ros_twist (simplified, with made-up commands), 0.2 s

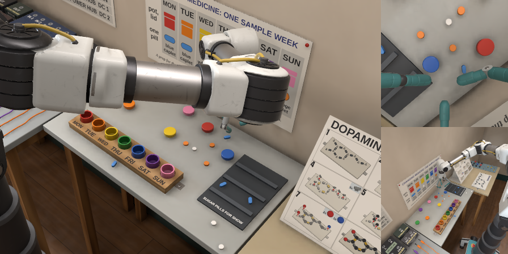R 563 -343 878, 1 0 -100, 99 14 1, 41, tips 0 -28 169, 23 13 168, -23 13 168. Base. Camera -352 -718 1805, 64 36 -68, 51 -86 2

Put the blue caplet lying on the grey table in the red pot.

twist: {linear: {x: 0.056, y: 0.041, z: -0.018}, angular: {x: 0.02, y: 0.00, z: -0.46}}
gripper: {position: 0.039}
thumb: {thumb_x: 0.000, thumb_y: -0.003, thumb_z: -0.002}
index: {index_x: -0.002, index_y: 0.000, index_z: -0.008}
middle: {middle_x: 0.001, middle_y: 0.000, middle_z: -0.007}
cmd_vel: {linear: {x: 0.000, y: 0.000}, angular: {z: 0.00}}
